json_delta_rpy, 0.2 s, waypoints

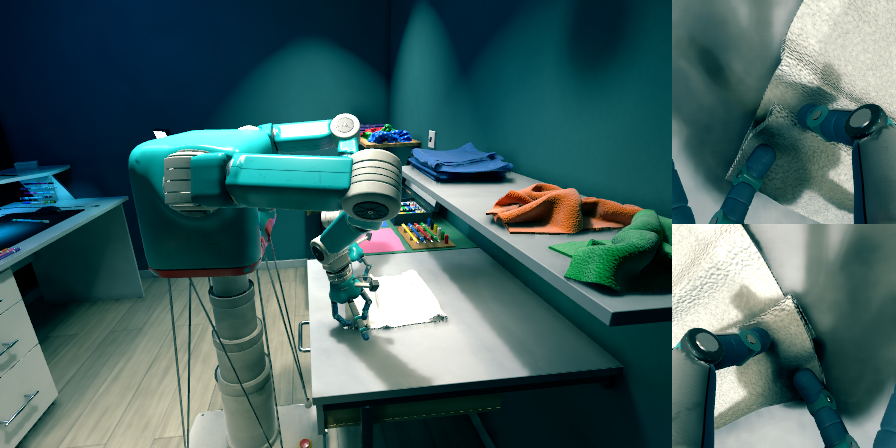R 341 -138 771, 28 0 -96, -95 -18 -27, 26, tips 0 -21 123, 96 0 109, 0 18 122, -96 0 108. L 371 75 771, 28 -1 -96, 93 -24 28, 25, tips 0 21 123, 96 0 108, 0 -17 121, -96 0 109. Base. Camera 267 -899 1298, 4 94 -33, 100 -5 -3

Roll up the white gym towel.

{"right": {"position": {"x": 0.2, "y": 0.8, "z": 6.6}, "rotation": {"roll": -0.4, "pitch": 1.0, "yaw": 0.0}, "grip": 0.24, "index": {"index_x": -0.4, "index_y": 0.0, "index_z": 0.3}, "middle": {"middle_x": 0.0, "middle_y": 3.2, "middle_z": 1.3}, "ring": {"ring_x": -0.2, "ring_y": 0.0, "ring_z": -0.2}}, "left": {"position": {"x": -0.9, "y": 0.5, "z": 5.6}, "rotation": {"roll": -0.1, "pitch": 1.6, "yaw": 0.5}, "grip": 0.25, "thumb": {"thumb_x": 0.0, "thumb_y": -0.4, "thumb_z": 0.0}, "index": {"index_x": 0.0, "index_y": 0.0, "index_z": -0.1}, "middle": {"middle_x": 0.0, "middle_y": -7.0, "middle_z": 3.0}, "ring": {"ring_x": 0.3, "ring_y": 0.0, "ring_z": -0.2}}, "base": {"forward": 0.2, "left": 0.0, "turn_left": 0.0}}
